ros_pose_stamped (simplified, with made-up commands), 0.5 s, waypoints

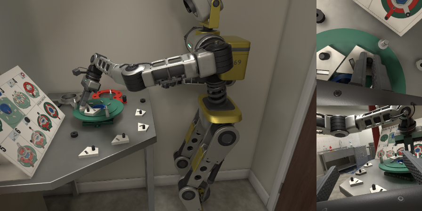R 256 -111 138, 60 76 25, 78 -63 5, 110. L 607 32 87, 43 24 -87, 49 -87 0, 11. Base. Camera 281 953 514, -3 -90 -44, -100 3 -1
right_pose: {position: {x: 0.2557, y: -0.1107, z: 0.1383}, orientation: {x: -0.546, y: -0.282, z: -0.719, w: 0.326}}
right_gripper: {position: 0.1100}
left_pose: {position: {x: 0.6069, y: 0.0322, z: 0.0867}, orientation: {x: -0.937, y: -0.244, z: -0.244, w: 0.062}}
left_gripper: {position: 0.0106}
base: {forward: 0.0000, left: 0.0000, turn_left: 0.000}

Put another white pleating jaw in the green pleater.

right_pose: {position: {x: 0.2559, y: -0.1107, z: 0.1382}, orientation: {x: -0.546, y: -0.282, z: -0.719, w: 0.326}}
left_pose: {position: {x: 0.6059, y: 0.0325, z: 0.0888}, orientation: {x: -0.937, y: -0.244, z: -0.244, w: 0.062}}
left_gripper: {position: 0.0256}
